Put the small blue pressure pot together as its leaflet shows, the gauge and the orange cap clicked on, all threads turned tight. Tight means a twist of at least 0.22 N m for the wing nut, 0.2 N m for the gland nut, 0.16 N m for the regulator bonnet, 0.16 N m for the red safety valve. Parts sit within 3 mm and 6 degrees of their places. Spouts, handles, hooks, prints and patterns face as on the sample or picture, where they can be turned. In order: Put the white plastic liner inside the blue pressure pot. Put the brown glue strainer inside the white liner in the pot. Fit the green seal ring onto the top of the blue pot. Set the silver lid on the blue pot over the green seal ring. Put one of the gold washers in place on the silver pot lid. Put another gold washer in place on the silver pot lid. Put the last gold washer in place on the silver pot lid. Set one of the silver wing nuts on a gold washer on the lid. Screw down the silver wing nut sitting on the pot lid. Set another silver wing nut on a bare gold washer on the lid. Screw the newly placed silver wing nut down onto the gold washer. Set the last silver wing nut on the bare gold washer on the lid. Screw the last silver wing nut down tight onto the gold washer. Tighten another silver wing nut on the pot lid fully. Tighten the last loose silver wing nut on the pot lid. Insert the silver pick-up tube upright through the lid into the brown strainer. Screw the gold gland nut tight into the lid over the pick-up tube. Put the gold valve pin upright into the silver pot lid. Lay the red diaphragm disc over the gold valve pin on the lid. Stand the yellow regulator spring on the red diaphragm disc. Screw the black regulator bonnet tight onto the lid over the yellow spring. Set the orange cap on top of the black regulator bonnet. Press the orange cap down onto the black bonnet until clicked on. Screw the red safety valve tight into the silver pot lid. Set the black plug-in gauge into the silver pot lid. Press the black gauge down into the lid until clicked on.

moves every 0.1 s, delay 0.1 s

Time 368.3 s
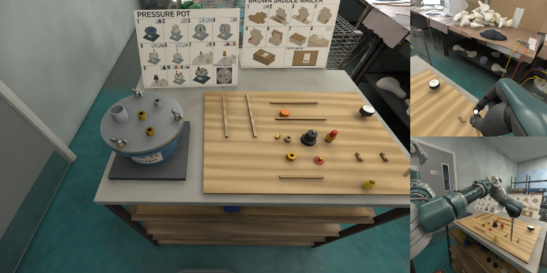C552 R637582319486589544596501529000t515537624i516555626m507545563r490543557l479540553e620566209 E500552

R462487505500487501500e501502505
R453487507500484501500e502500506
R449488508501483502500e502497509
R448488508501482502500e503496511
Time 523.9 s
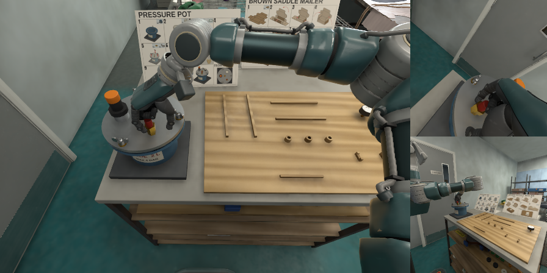C552 R470586330501600499400501492032t515517624i520583626m506544575r490540566l478539559e572536314 E500552

R514501505i495496500
R512499493i498494500
R508498486i501493500e511495494
R506497480i502489500
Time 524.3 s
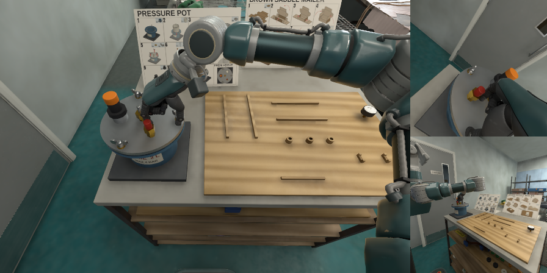C552 R475586331500600500400500496033t515516624i512585625m506544575r490540566l478539559e578535308 E500552

R507496471i502489500
R501495465i503487500
R488496461i504484500
R474498477i502497500
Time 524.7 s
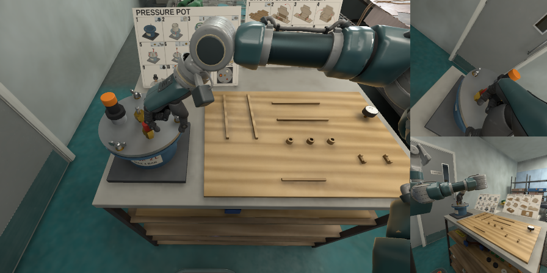C552 R477584321501600499400501498028t515516624i515574625m506544574r490540566l478539559e581533305 E500552

R470502502i500502500e474499512
R476505516i499505500
R484505521
R491504516
